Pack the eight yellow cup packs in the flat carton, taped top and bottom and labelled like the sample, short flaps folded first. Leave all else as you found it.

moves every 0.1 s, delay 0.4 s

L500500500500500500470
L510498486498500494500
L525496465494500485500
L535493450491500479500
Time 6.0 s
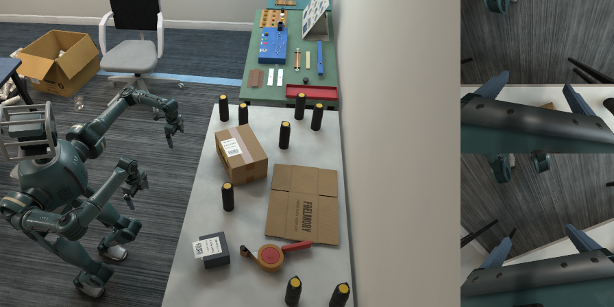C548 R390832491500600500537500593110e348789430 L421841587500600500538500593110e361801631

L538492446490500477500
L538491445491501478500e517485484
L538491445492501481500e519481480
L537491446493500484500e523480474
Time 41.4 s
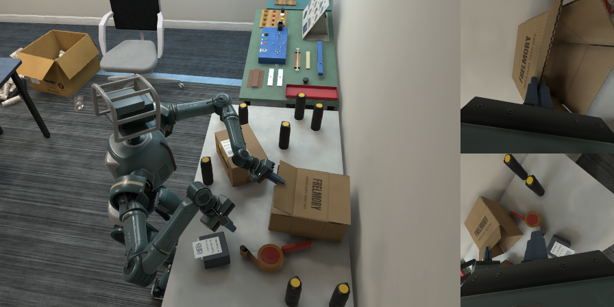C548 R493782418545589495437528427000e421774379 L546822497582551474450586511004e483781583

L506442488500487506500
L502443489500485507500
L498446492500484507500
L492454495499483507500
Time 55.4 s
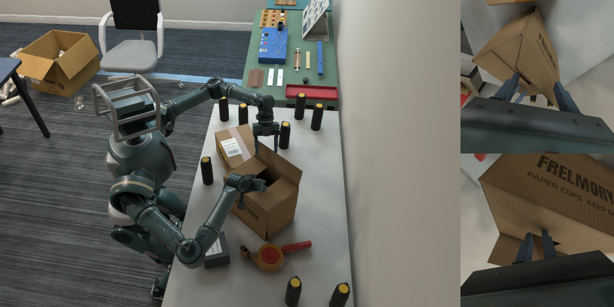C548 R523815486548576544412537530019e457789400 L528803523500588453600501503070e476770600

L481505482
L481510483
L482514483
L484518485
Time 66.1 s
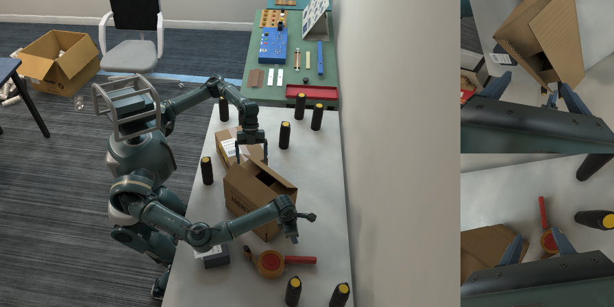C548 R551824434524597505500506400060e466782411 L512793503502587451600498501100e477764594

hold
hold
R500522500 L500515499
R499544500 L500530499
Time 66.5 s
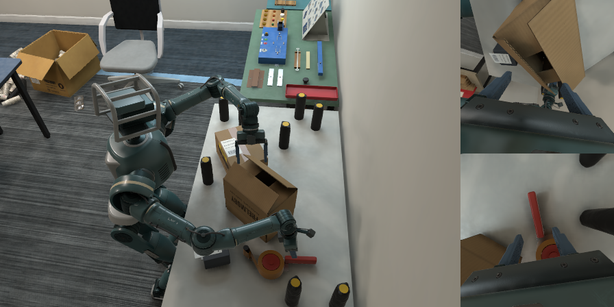C548 R552848433523597499494500400060e467793414 L512793503502587451600498501100e477764594

R499556500 L501537499
R500549500 L501533499
R499540500 L500530499
R500530500499500499460 L501529499
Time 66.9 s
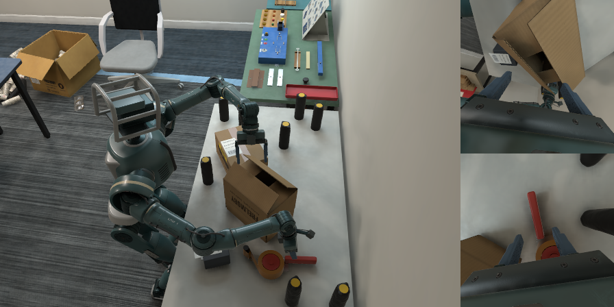C548 R552851432523597499494500400060e467794414 L512795503502587451600498501100e477764594

R500517500499499500460 L501527500
R500506500500499500460 L501523501
R500502500500500500460 L501516501
R500502499500501500464
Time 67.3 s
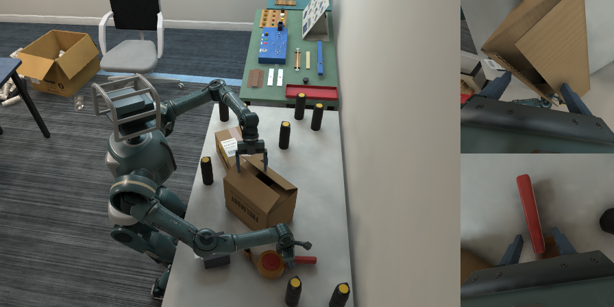C548 R552871432523597499494500400060e467803418 L512808502502587451600498501100e478771596

hold
L500506500
hold
hold
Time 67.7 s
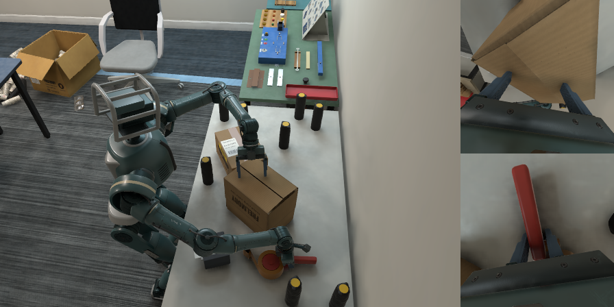C548 R551875432524597498495500400027e467805419 L512816502502587450600498501099e478774597

R501480499
R501458499
R501440499
R500438500500499501500
R500436501502497500500
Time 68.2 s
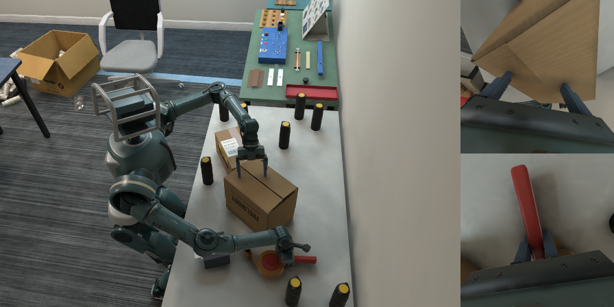C548 R551875433523597498494499400022e467805419 L512816502502587450600498501099e478774597

R501437502505494498500
R501449503510486493500
R502463506516477489500
R502476506519473486500
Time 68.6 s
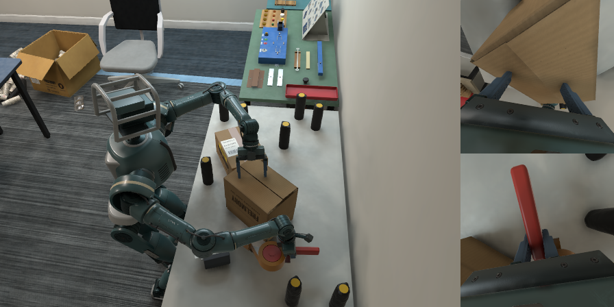C548 R552852432524597499495500400022e466796413 L512816502502587450600498501099e478774596

R502481507519474485500
R502483507518475482500
R502483506518477479500
R502482505517479477500
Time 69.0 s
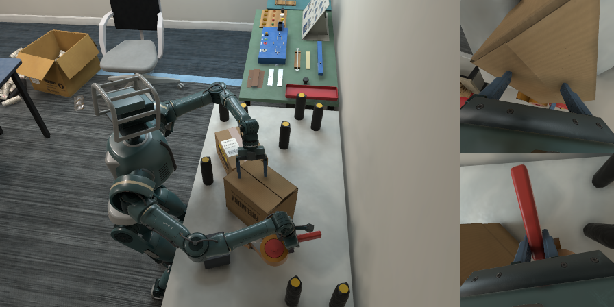C548 R552833434533592522520516403022e462790406 L512816502502587450600498501099e478774596

R501481504517482475500
R501479505516485472500
R502479504516489471500
R502478505515494469500
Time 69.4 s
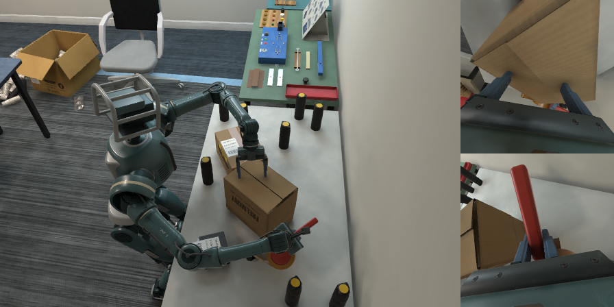C548 R553826437542570558558529423022e456797401 L512816502502587450600498501099e478774596

R502478507513500467500
R502478509511506467500
R502475513509511468500
R501468523508512472500
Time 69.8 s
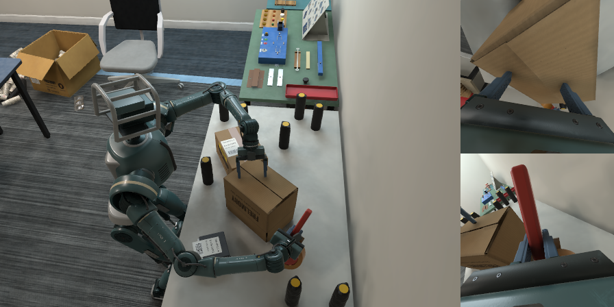C548 R554819439549539578579519441022e452806400 L512816502502587450600498501099e478774597

R500460533507511477500
R498455540505507485500
R497454544502504493500
R497454545500501497500
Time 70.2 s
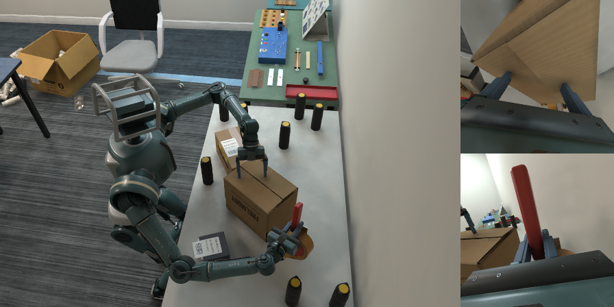C548 R555809443565494576575489435022e445820402 L512816502502587450600498501099e478774597

R498459543
R499474527
hold
hold
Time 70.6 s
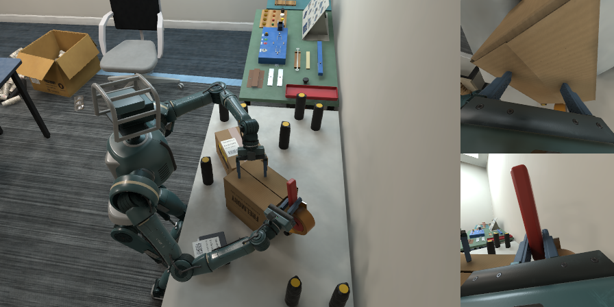C548 R554790460569478569566480428022e445826406 L512816502502587450600498501099e478774596

R500501499500500500500
hold
hold
hold
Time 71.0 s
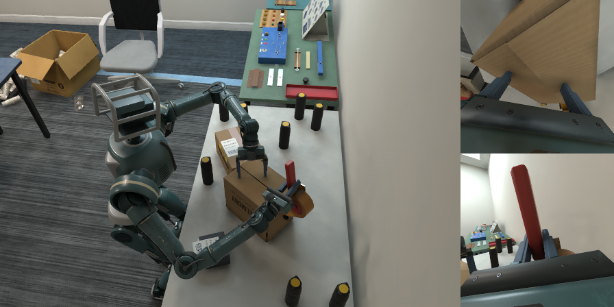C548 R553781469568477569566479428022e450819405 L512816502502587450600498501099e478774596

hold
R501499500
hold
R501500501
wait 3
R493502508
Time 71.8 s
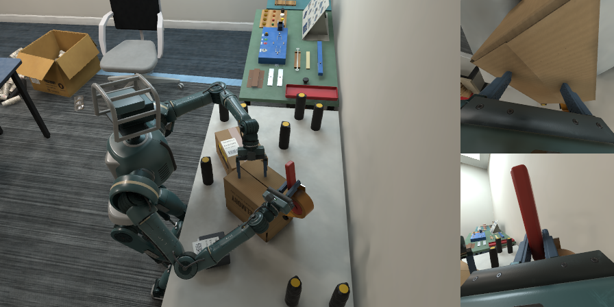C548 R553781469569477569566480428022e450819405 L512816502502587450600498501099e478774596

R486505515e493499492
R486505515e494498492
R490502510
R492500509
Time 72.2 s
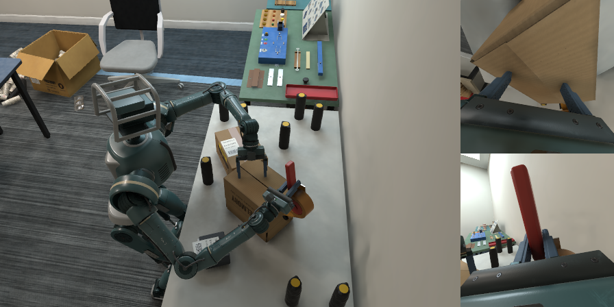C548 R553782469569477569566480428022e450819405 L512816502502587450600498501099e478774596

R493499509
R495492507
R497484505
R498479504
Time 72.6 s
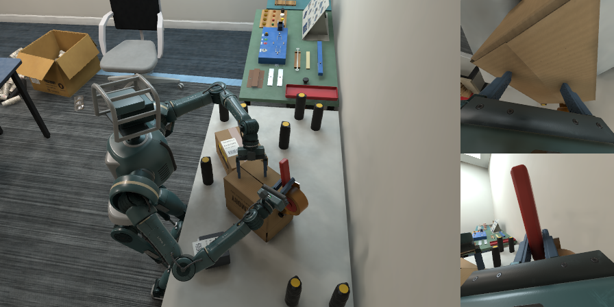C548 R548783474569477569565478428022e448819402 L512816502502587450600498501099e478775596

R499480502502499502500
R499480502
R499480502
R496481506500500500500
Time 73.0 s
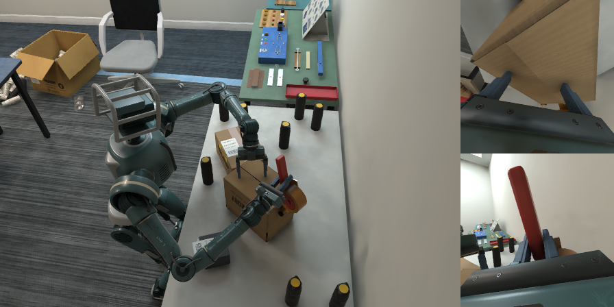C548 R547780476569478569565476428023e448815400 L512816502502587451600498501100e478774597

R492485510498500499500
R488491513498500498500
R487499516498499498500
R487504517498499498500
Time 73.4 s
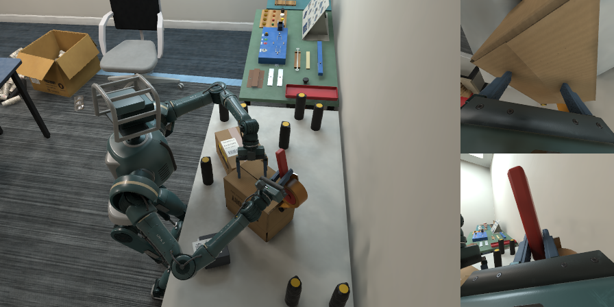C548 R546772477568478570565476428023e450808398 L512816502502587451600498501100e478774596

R485504518498499499500
R483503520499499499500
R482502521499499499500
R482502522499499499500
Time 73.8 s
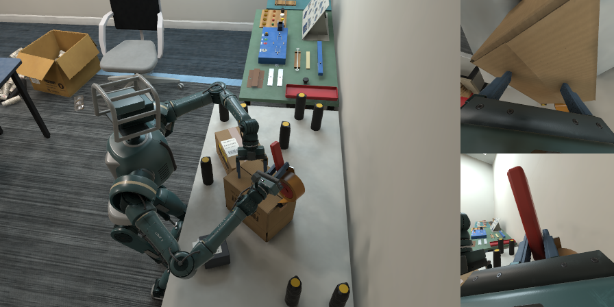C548 R542768481567478571564468430023e450800395 L512816502502587451600498501100e478774596

R481502522499499499500
R481504522498499500500
R482505522498499500500
R483505520497500499500
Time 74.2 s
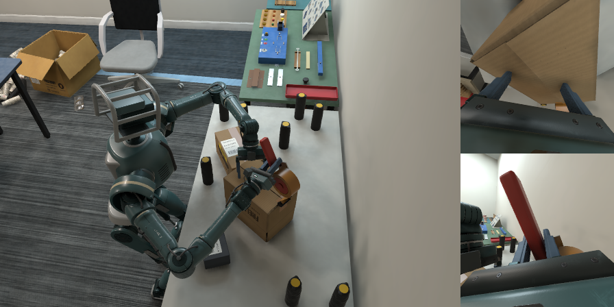C548 R536769488566478572562461432026e449789393 L512816502502587451600498501100e478774597

R484505519497500498500
R490503512
hold
hold
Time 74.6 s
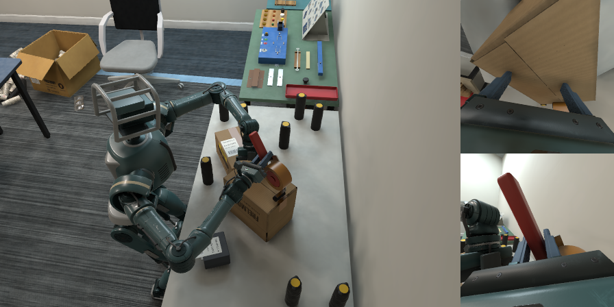C548 R528770496565479573560455434026e450780394 L512816502501587450600499501100e478775596

R501501500
L501502500
L500493501
L502483503500502500460
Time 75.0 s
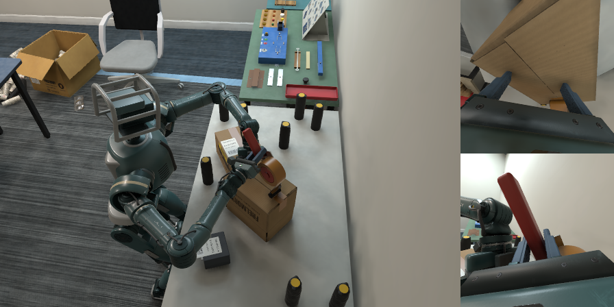C548 R523771501564480574559452435026e452776395 L512816502501587450600499501100e478775596

L510483514495512500460
L518492526490524501460
L523500534487530502460
R499502502 L521501532487529502460
R491504510499500499500 L513506520491519501466
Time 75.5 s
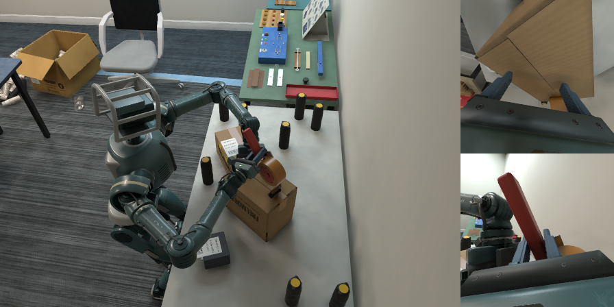C548 R523771501564480574559452435026e452776395 L513812503500587450600499498092e478773596

R482506520496500497500 L505511507
R476507527495499496500 L501515500
R475507527495499496500 L500514499
R476507526495500496500 L500510499
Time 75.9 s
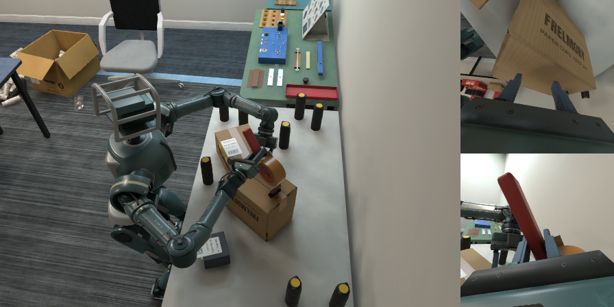C548 R523771502565480574558451435026e452776395 L521811516476576440592499461056e478782597

R476507527495500495500
R477508527494500495500
R477507526495499496500
R477507526495499496500
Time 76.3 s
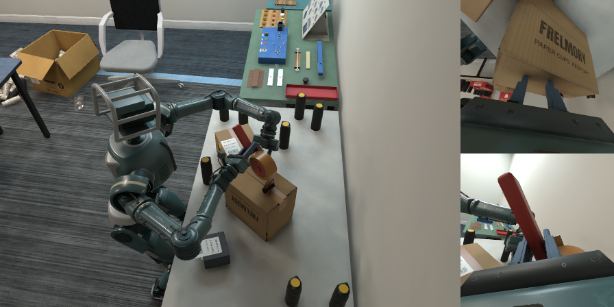C548 R513774512563481575555442440026e455771400 L521816516474575439591498458036e479785597

R477506526495500496500
R477507527494500495500
R477507527495500495500
R477507526496499496500
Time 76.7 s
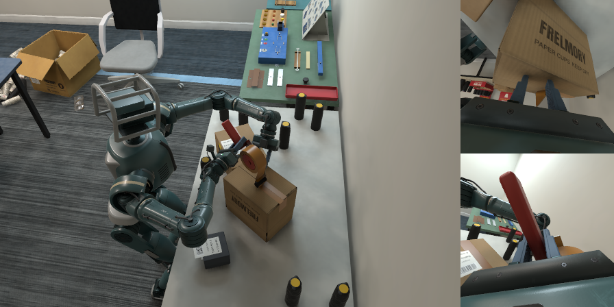C548 R503777523561483577549432445025e461766408 L521816516474575439591498458036e479785597

R477506526496499497500
R478506526497499498500e510491536
R477506527497500498500e510493539
R477507526497500498500e509497539
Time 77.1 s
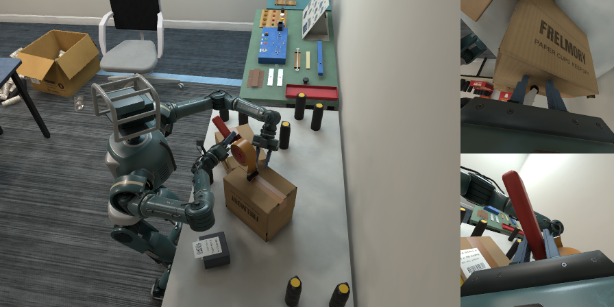C548 R493779534560485578543424452025e467761419 L521816516474575439591498458036e479785597

R478506525497500498500e507498538
R479505524498500498500
R481504522498499498500
R488508514
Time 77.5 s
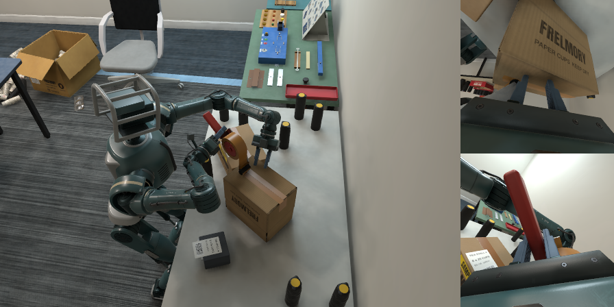C548 R484782545560486579539419457024e471757434 L521816516474575439591498458036e479785597

R496511506
R500512501499500499500
R500511500
R503508497
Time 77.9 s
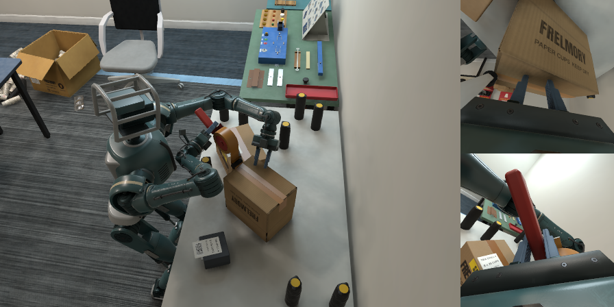C548 R475784554558488580536415461023e473756449 L521816516474575439591498458036e479785597

R507502493499500499500
R510499490
R509501491
R506509495499501499500
